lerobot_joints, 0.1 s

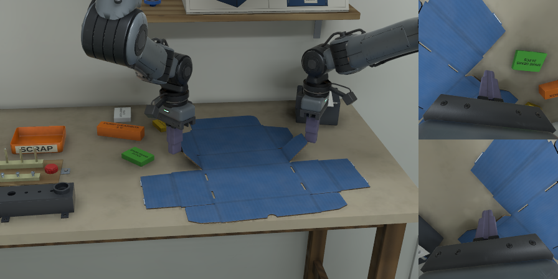R joints -13 12 -23 83 -15 -65 -17, 281 -173 55, 0 0 -100, -82 57 0, 0. L joints -12 14 -23 83 -19 -65 -11, 280 180 55, 0 0 -100, 81 58 0, 0. Torso joints 727. Base. Camera -969 351 746, 87 -18 -47, -19 -98 2
{"right_j1.pos": -12.5, "right_j2.pos": 12.5, "right_j3.pos": -22.7, "right_j4.pos": 82.6, "right_j5.pos": -15.2, "right_j6.pos": -65.2, "right_j7.pos": -16.7, "right_grip.pos": 0, "left_j1.pos": -12.1, "left_j2.pos": 14.4, "left_j3.pos": -23.4, "left_j4.pos": 82.8, "left_j5.pos": -18.9, "left_j6.pos": -64.6, "left_j7.pos": -11.2, "left_grip.pos": 0, "t1.pos": 727.0, "forward.pos": 0.0, "left.pos": 0.0, "turn_left.pos": 0.0}

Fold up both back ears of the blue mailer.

{"right_j1.pos": -12.7, "right_j2.pos": 11.3, "right_j3.pos": -24.7, "right_j4.pos": 85.0, "right_j5.pos": -14.2, "right_j6.pos": -67.7, "right_j7.pos": -15.7, "right_grip.pos": 1, "left_j1.pos": -12.0, "left_j2.pos": 13.1, "left_j3.pos": -25.3, "left_j4.pos": 85.0, "left_j5.pos": -18.0, "left_j6.pos": -67.5, "left_j7.pos": -10.2, "left_grip.pos": 0, "t1.pos": 726.9, "forward.pos": 0.0, "left.pos": 0.1, "turn_left.pos": 0.0}
